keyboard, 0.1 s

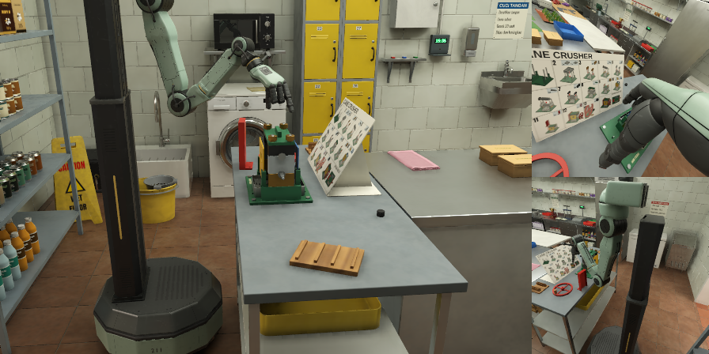R 50 350 1772, 20 98 8, 60 -6 -79, 81, tips 20 -12 148, 20 124 149, 8 53 90, -13 48 79. Base. Camera 1460, 0 33 94, 100 0 0

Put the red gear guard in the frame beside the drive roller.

> a4 w12 e2 l1
